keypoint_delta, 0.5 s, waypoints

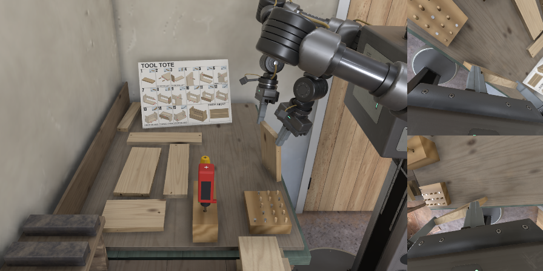R 209 538 1019, -14 95 -27, -6 27 96, 0. L 251 540 880, -26 95 16, -45 -27 85, 0. Base. Camera 741, 0 51 86, 100 -1 0

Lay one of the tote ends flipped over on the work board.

R411540470498499496498501504 L410540469500500502500500502 B500500500
